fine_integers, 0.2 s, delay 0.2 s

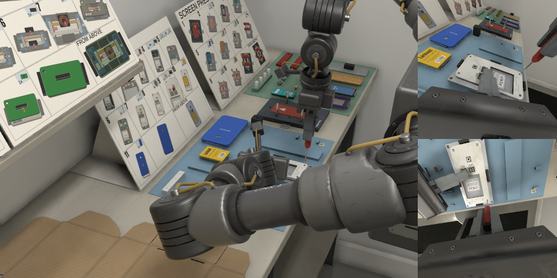R 363 -260 108, 0 0 -100, 9 -100 0, 14. L 440 -209 34, 19 -88 -42, -98 -21 0, 0. Base. Camera 17 1048 823, 36 -79 -49, -90 -43 4
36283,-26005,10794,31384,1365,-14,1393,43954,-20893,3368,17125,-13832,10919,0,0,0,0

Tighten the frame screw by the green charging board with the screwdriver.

36388,-26040,10958,27931,14521,31,26,43995,-20792,2767,17256,-13926,10798,6,0,1,0
